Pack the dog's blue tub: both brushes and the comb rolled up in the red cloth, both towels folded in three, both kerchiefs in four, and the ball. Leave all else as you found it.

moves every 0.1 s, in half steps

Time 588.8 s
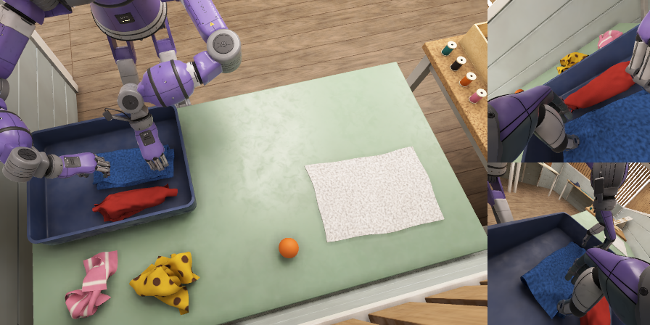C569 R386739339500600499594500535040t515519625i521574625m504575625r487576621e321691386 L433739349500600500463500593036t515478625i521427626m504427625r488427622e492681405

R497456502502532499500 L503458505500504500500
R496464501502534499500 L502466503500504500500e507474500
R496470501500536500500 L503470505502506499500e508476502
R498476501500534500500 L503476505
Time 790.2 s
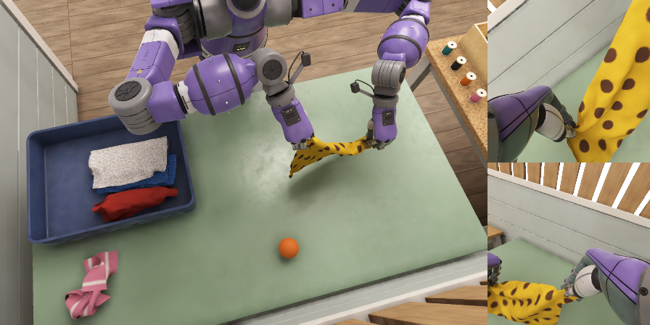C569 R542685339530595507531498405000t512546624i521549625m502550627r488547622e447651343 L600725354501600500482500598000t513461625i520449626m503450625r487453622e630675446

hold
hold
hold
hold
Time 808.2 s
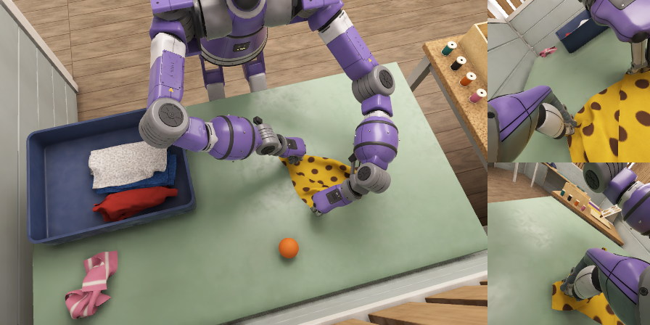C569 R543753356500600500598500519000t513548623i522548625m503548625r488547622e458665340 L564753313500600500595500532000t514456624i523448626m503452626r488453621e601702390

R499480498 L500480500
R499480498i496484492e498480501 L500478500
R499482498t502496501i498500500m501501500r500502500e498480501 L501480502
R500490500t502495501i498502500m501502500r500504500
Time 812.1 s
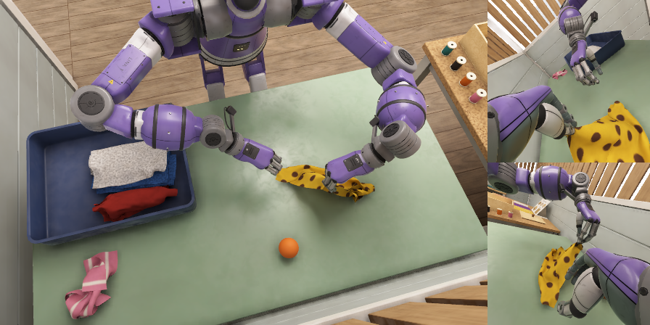C569 R522728341533594508583475450041t515519624i521575626m504574625r488575622e414672354 L565715321491599487596512527000t514456624i523448626m503452626r488453621e613692397

R483482482514520481500 L500460514493502504500
R483484482513520479500 L500460517493504504500
R484486484513518479500 L502460518493504504500
R487488487515516480500 L501460516492502506500
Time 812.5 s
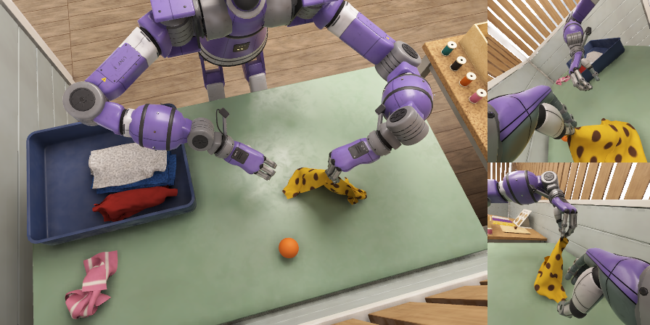C569 R519725338548587512571469437041t515519624i521575626m504574625r488575622e407676360 L565706325487597482596517524000t514456624i523448626m503452626r488453621e616690400

R488488486515516480500 L500460517493502507500e514488517
R491490487515518480500 L500458517494504506500e513484515
R492494488517516482500 L500458517493504504500
R495498489517514482500 L500456517492502506500
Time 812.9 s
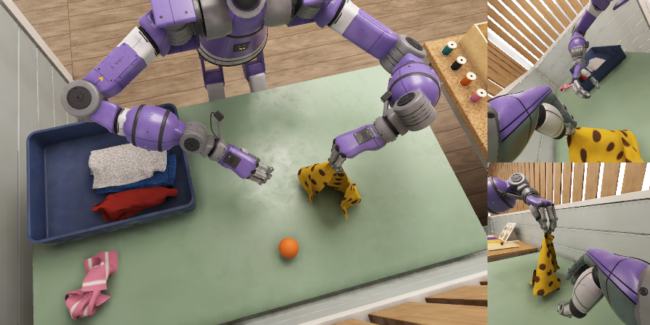C569 R518722335562577515558468425041t515519624i521575626m504574625r488575622e403680365 L564697328483596476595522520000t514456624i523448626m503452626r488453621e618687403

R498500489516514484500 L501456516492502506500
R500502493518514483500 L502456518493504504500
R500502493518514483500 L501456516493504504500
R500504493518514483500 L500456517493504504500
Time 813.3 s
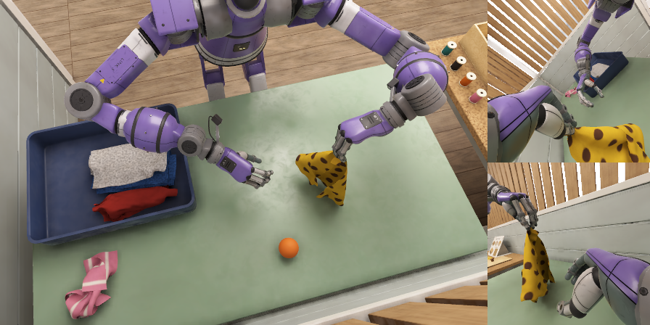C569 R518722333573566517545472415041t515519624i521575626m504574625r488575622e401687368 L565687332478593471595527517000t514456624i523448626m503452626r488453621e620685405

R500504493519512482500 L500456517492504503500
R501502494520512484500 L500454517492502503500
R501502494520512484500 L501456516493502504500
R499504496520512484500 L502456518493504504500
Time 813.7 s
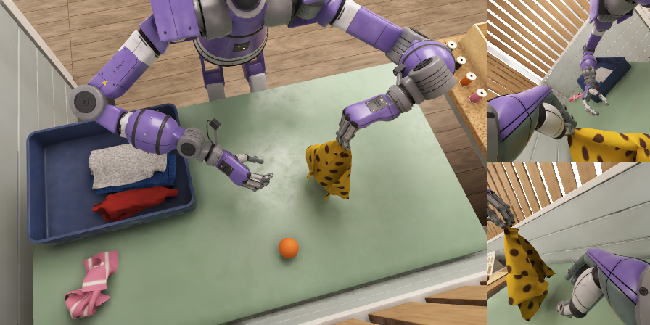C569 R518722332582554520534481408041t515519624i521575626m504574625r488575622e401693371 L565677335475591467594530513000t514456624i523448626m503452626r488453621e621683407

R499504496522510483500 L500454517493504504500
R502502496522510483500 L500454517491504504500
R504504495522510483500 L500456517492504503500e506482506
R503504498522508483500 L501456516493504504500
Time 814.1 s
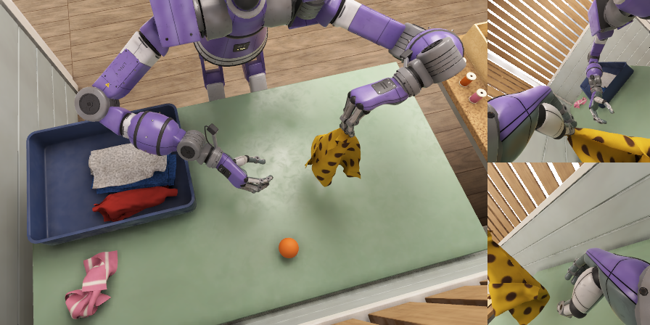C569 R519723331590539521526493404041t515519624i521575626m504574625r488575622e402699374 L564667339472588462594533509000t514456624i523449626m503452626r488453621e622680407

R503502498522506483500 L501456516493504504500
R502502499515504490500 L500472510
L499492503498500501500
L500500500
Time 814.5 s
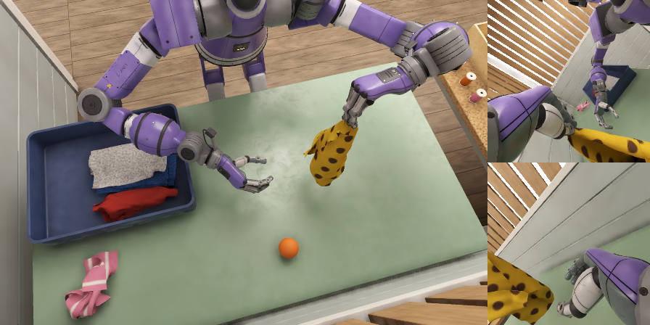C569 R519723331592531522523500403041t515519624i521575626m504574625r488575622e402702375 L564662341470587460593535507000t514456624i523449626m503452626r488453621e622678407

hold
hold
hold
hold
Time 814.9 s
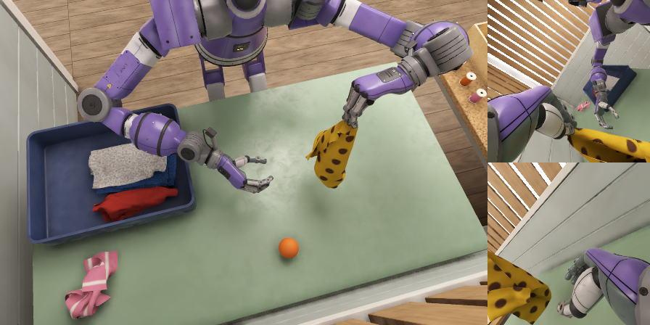C569 R519723331592531522523500403041t515519624i521575626m504574625r488575622e402702375 L564662341470587460593535507000t514456624i523449626m503452626r488453621e623678408

hold
hold
hold
hold
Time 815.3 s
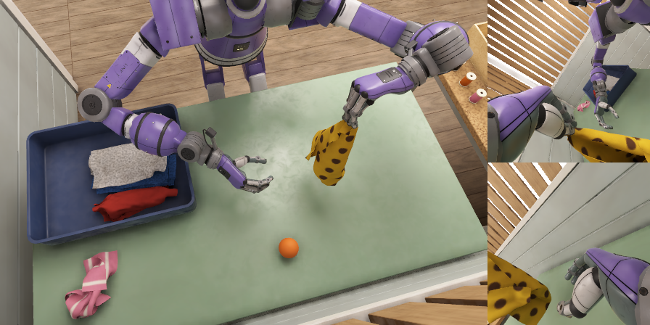C569 R520723331592531522523500403041t515519624i521575626m504574625r488575622e402702375 L564662341470587460593535507000t514456624i523449626m503452626r488453621e623678408

hold
hold
hold
hold
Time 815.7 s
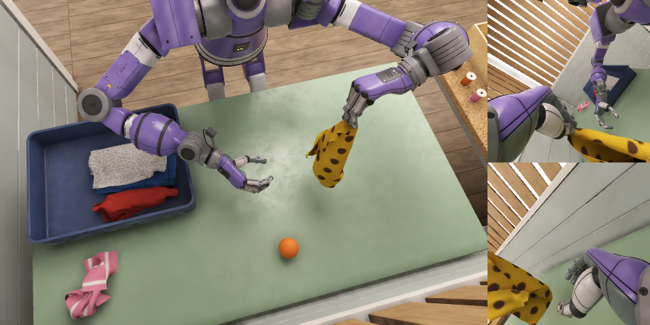C569 R520723331592531522523500403041t515519624i521575626m504574625r488575622e402702375 L564662341470587460593535507000t514456624i523449626m503452626r488453621e623678408

hold
hold
hold
hold
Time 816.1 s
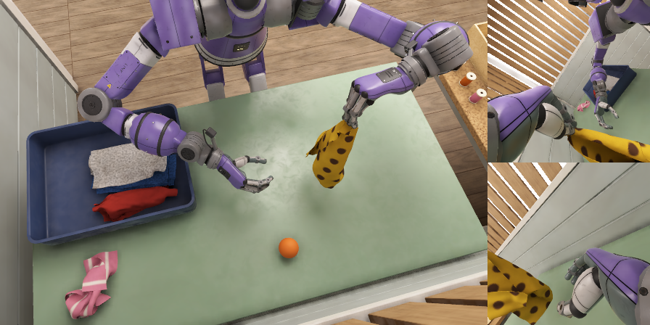C569 R519723331592531522523500403041t515519624i521575626m504574625r488575622e402702375 L564662341470587460593535506000t514456624i523449626m503452626r488453621e623678408

hold
hold
hold
hold
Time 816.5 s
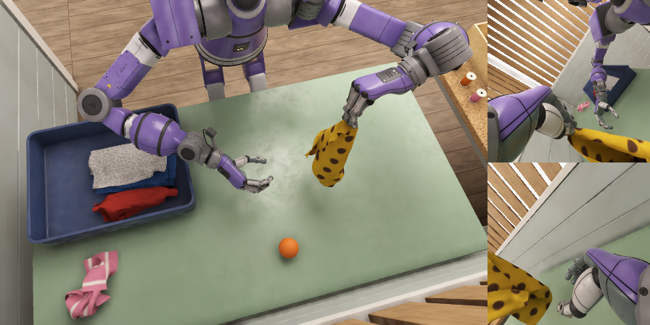C569 R519723331592531522523500403041t515519624i521575626m504574625r488575622e402702375 L564662341470587460593535506000t514456624i523449626m503452626r488453621e623678408

hold
hold
hold
hold
